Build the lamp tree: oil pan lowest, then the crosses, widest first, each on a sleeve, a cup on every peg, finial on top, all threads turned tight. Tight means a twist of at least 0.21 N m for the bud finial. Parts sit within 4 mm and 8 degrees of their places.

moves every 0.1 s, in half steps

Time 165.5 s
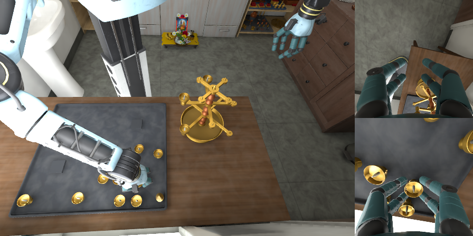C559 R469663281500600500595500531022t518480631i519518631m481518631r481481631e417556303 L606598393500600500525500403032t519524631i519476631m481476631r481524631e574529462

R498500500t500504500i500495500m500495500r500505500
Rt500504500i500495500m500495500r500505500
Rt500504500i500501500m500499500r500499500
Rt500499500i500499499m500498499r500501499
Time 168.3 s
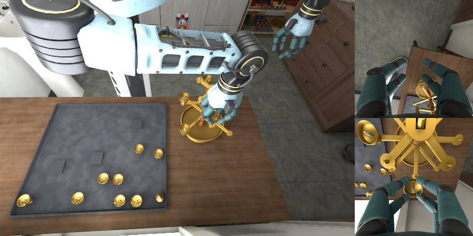C559 R533605320499600500600501505011t519486630i519512630m481512631r481486631e458537310 L606598393500600500525500403032t519524631i519476631m481476631r481524631e574530462

hold
hold
hold
R498512500496500500500
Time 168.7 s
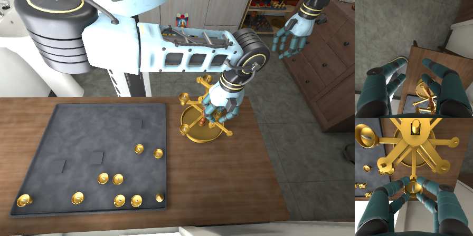C559 R534605321500600500600500505011t519486630i519512630m481512631r481486631e458538311 L606598393500600500525500403032t519524631i519476631m481476631r481524631e574530462

R498526500494500501500e515504510
R498532500494500501500
R498532502
R496526502
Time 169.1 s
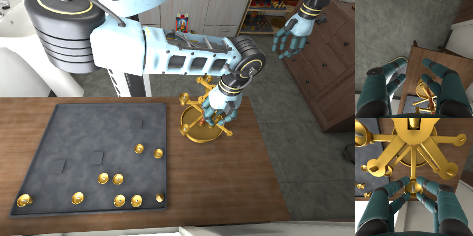C559 R534610320499600497600501505011t519486630i519512630m481512631r481486631e460538312 L606598393500600500525500403032t519524631i519476631m481476631r481524631e574529462

R496522502
R496516500
R496512500
hold
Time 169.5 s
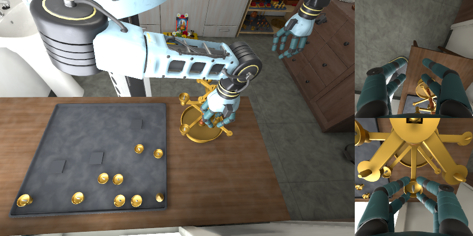C559 R534613320499600497600501505011t519486630i519512630m481512631r481486631e460540312 L606598393500600500525500403032t519524631i519476631m481476631r481524631e574529462

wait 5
R496498500
hold
hold
Rt500503499i500494498m500494498r500507497
R496496500t500499500i500500501m500499500r500499500
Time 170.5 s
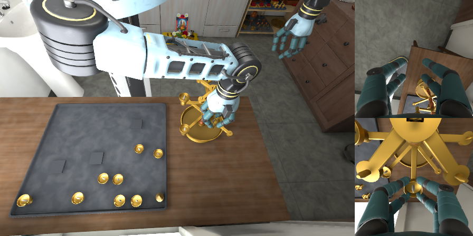C559 R534613320499600497600501505011t519486630i519513630m481513631r481486631e460540312 L606598393500600500525500403032t519524631i519476631m481476631r481524631e574529462

R496494500t500498500i500502500m500502500r500498500
R496492502t500496500i500504500m500504500r500496500
R496490502t500489501i500512500m500513500r500489500
R496484502t500484501i500517500m500518500r500485500
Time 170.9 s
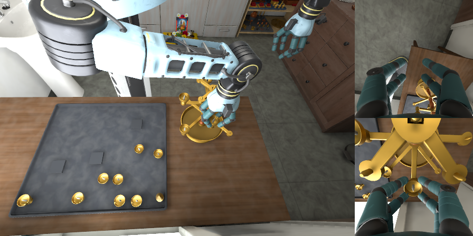C559 R534613320499600497600501505022t519480630i519518631m481518631r481480631e460540312 L606598393500600500525500403032t519524631i519476631m481476631r481524631e574529462

R496474500t500491501i500512500m500512500r500490500
R497466496i500506500
R490460479m500501500r500499500
R481462455
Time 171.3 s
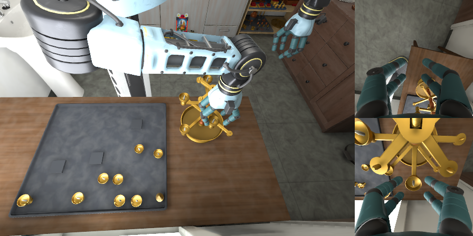C559 R533608319499600496600501505042t519471631i519529631m481530631r481470631e459538311 L606598393500600500525500403032t519524631i519476631m481476631r481524631e574529462

R458468434
R431480421e434484462
R401502415e411488455
R381524417
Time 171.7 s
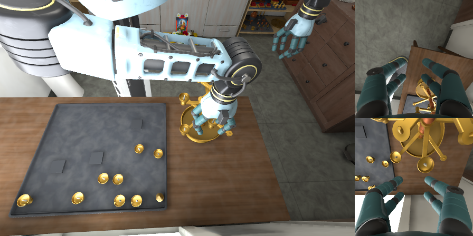C559 R525605308500600496600501505042t519471631i519529631m481530631r481470631e449535305 L606598393500600500525500403032t519524631i519476631m481476631r481524631e574530462

R370550426502500500500
R363570437
R363584447
R363592453502500500500
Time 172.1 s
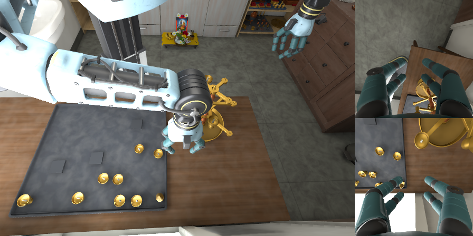C559 R504614297500600497600500505042t519471631i519529631m481530631r481470631e430538300 L606598393500600500525500403032t519524631i519476631m481476631r481524631e574530462

R364596459
R364596461502500500500e407520503
R361596465e408518509
R361594469504500500500e414518514
